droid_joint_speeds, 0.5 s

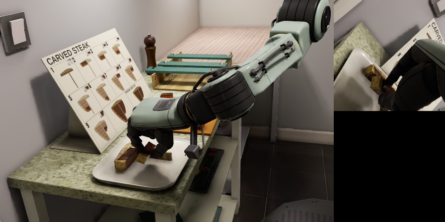R joints -72 34 50 -61 -88 75, 460 499 56, 33 -35 -88, 93 -2 36, 6, tips 20 38 148, 21 73 150, 8 54 76, -13 52 67. Torso joints 696. Camera 156 1116 437, 35 -85 -39, -93 -35 -7

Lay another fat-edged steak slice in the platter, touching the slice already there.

[-0.01, 0.07, -0.33, -0.16, 0.06, 0.34, 0.97, -0.002, -0.012, 0.004, -0.001, 0.011, 0.003, 0.000, 0.000, 0.000, 0.000, 0.000, 0.000, 0.000]
